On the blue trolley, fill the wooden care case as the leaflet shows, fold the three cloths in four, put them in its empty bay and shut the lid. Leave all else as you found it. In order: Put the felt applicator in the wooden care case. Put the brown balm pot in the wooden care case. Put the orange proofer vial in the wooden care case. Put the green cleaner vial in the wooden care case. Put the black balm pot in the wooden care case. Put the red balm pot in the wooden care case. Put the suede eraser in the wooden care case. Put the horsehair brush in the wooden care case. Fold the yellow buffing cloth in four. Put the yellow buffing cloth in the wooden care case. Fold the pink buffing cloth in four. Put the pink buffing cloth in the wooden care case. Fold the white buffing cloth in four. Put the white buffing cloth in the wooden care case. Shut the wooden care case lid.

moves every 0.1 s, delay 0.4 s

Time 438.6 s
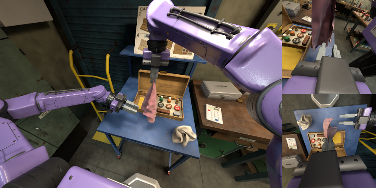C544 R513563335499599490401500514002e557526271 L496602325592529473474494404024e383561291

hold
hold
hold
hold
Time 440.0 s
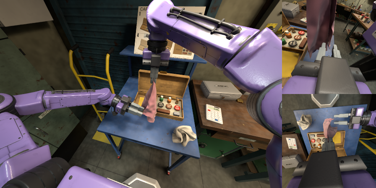C544 R513563335499599490401500514002e557526271 L503604323592527473474493404024e387560296

hold
L501500500
L501500500500500500495
hold
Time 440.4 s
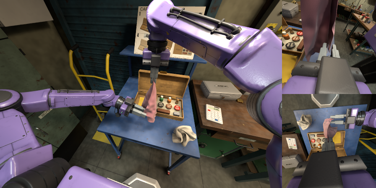C544 R513563335499599490401500514002e557526270 L507605322592528473474493404018e389559298

hold
L500500500500500500495
hold
hold
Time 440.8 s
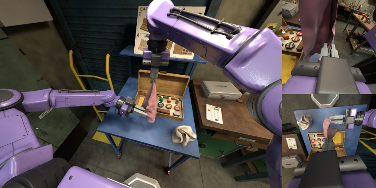C544 R513563335499599490401500514002e557526271 L508605322592527473474493404013e389559298

hold
L500500500500500500495
hold
hold
hold
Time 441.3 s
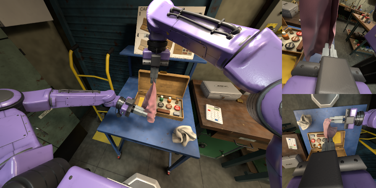C544 R513563335499599490401500514002e557526271 L508605322592527473474493404006e389559298

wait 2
R500500499500502500500 L499499500501500501500
R501501498500504500500 L498498500501500503500
R502502496500508500500 L495497500502500505500
R502502493500511499500 L492496500502500508500
R503503491501515499500 L489495500503500510500
R503503490501518499500 L487493501504500512500
